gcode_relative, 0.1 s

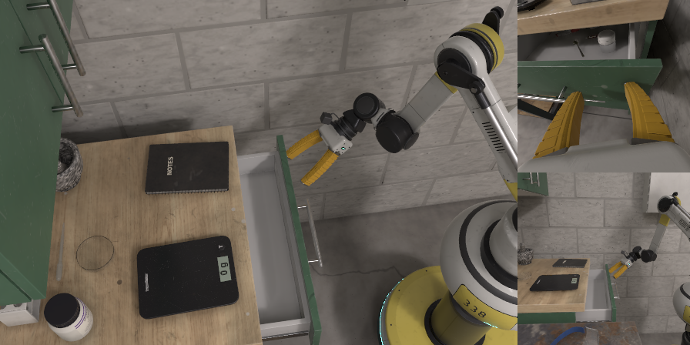R 106 -585 817, 72 -39 -58, -48 -88 -1, 80. Camera 809 -129 2055, -43 -36 -83, -61 79 -3

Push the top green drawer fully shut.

G91 G1 X14.6 Y-15.1 Z-0.1 A-0.4 B-0.4 C-2.1 S80.4
